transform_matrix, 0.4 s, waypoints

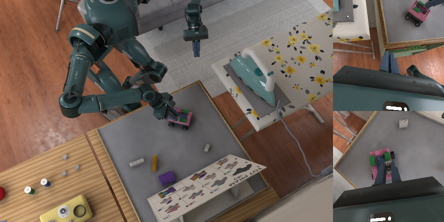R 522 -252 89, 59 17 -79, 27 -96 0, 15. L 453 72 129, 42 -50 -75, -77 -63 -1, 3. Base. Camera 779 -800 1391, -21 38 -90, 86 51 1
right matrix: 0.764 0.269 0.587 0.522 0.211 -0.963 0.167 -0.252 0.610 -0.003 -0.792 0.089; gripper: 0.015
left matrix: 0.475 -0.773 0.420 0.453 -0.586 -0.634 -0.504 0.072 0.656 -0.007 -0.755 0.129; gripper: 0.003
base: 0.000 0.000 0.000

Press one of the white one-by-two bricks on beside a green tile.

right matrix: 0.766 0.269 0.584 0.521 0.211 -0.963 0.166 -0.252 0.607 -0.004 -0.794 0.076; gripper: 0.000
left gripper: 0.007
